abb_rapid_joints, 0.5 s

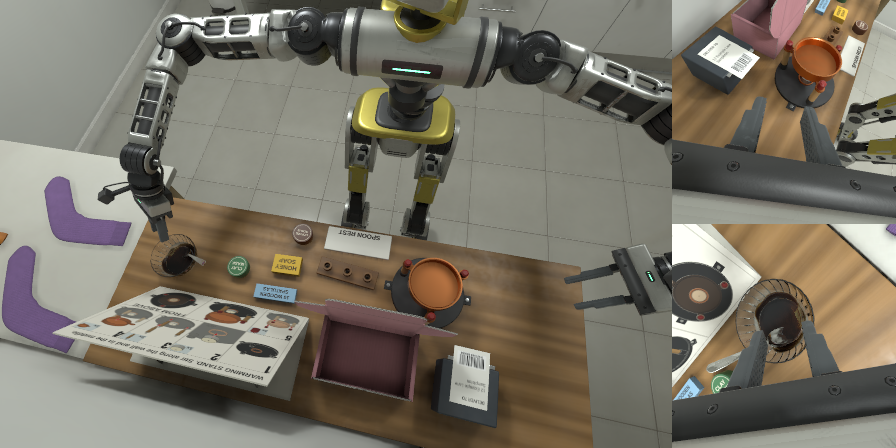R joints 58 87 -72 87 -97 47 38, 459 -556 117, 47 -8 -88, -52 -83 -20, 38. L joints 43 78 -40 82 -47 77 -77, 454 374 229, 26 -77 -59, -95 -32 0, 38. Torso joints 452. Base. Camera 675 0 889, -38 -14 -91, -21 98 -6
T_ROB_R: MoveAbsJ [57.7,87.1,-72.1,87.1,-97.3,47.5,37.8], vmax, fine, tool0;
T_ROB_R: g_MoveTo 37.9;
T_ROB_L: MoveAbsJ [43.2,77.9,-39.9,81.6,-47.2,77.2,-77.1], vmax, fine, tool0;
T_ROB_L: g_MoveTo 37.7;
Set_torso [452.3];
Set_base [0.0,0.0,0.0];

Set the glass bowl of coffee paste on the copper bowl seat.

T_ROB_R: MoveAbsJ [56.8,86.3,-71.6,79.0,-91.9,46.9,31.2], vmax, fine, tool0;
